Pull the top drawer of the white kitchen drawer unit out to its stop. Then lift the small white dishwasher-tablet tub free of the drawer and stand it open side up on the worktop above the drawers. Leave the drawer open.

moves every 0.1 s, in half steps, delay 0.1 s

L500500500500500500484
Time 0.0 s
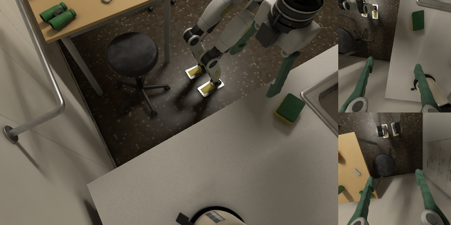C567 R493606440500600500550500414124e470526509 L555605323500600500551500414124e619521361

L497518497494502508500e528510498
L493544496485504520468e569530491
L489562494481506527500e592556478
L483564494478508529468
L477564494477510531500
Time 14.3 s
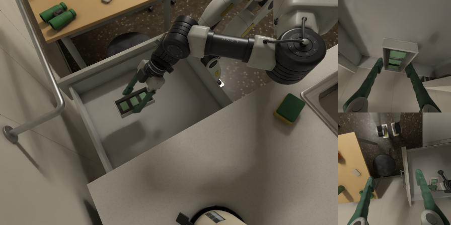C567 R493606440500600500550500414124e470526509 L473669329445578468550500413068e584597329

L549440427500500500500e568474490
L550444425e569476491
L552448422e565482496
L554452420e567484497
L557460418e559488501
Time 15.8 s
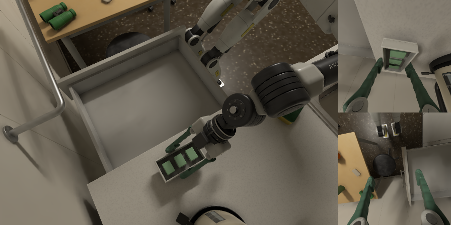C567 R493606440500600500550500414124e470526509 L511655275445578469550500413068e621592329

hold
hold
hold
L501512501
L501524501
L500528500
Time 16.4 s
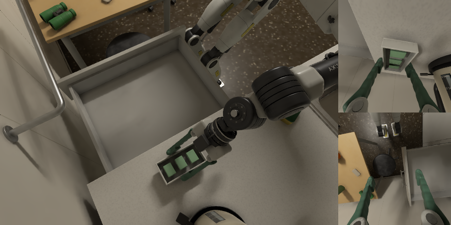C567 R493606440500600500550500414124e470526509 L511657275446578469550500413068e621593329

L500520500
L500510500
hold
hold
hold
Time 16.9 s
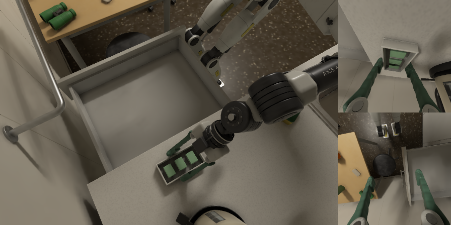C567 R493606440500600500550500414124e470526509 L511661275446578468550500413068e621594330

L500502500500500500529
hold
hold
L500500500
hold
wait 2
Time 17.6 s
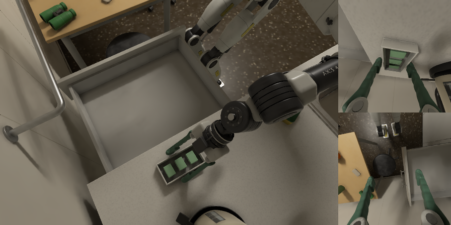C567 R493606440500600500550500414124e470526509 L511661275446578469550500413090e621594329

hold
L501496501
L506476503
L510452507500500500526
L519432517
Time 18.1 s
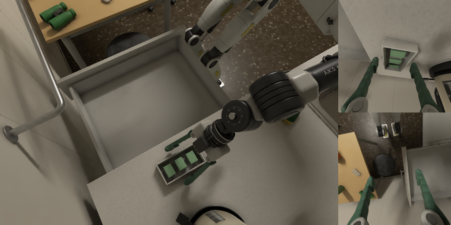C567 R493606440500600500550500414124e470526509 L512657276445578468550500413098e623593330

L528424526
L535428533
L538440536
L536454537
L533466535
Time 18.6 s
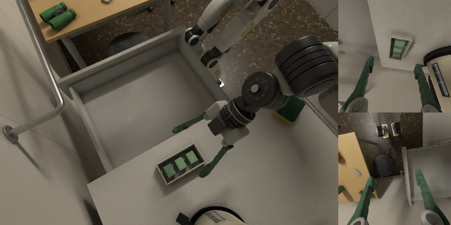C567 R493606440500600500550500414124e470526509 L520640283445577468550500414124e631590332

L521482522
hold
hold
hold
hold
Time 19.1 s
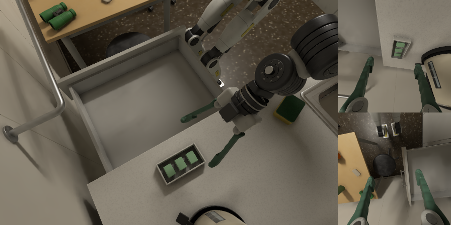C567 R493606440500600500550500414124e470526509 L524637287446578468550500413124e634589333

hold
hold
hold
hold
hold
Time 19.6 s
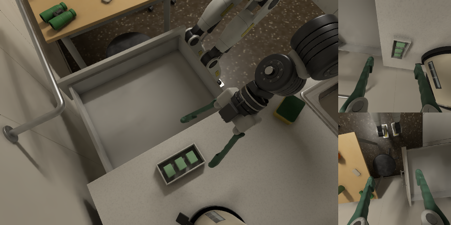C567 R493606440500600500550500414124e470526509 L524636287446578468550500413124e634589333

hold
hold
hold
hold
hold
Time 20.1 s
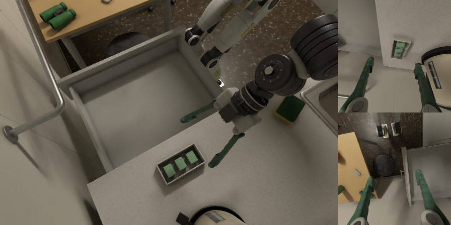C567 R493606440500600500550500414124e470526509 L524636287446578468550500413124e634589333

done
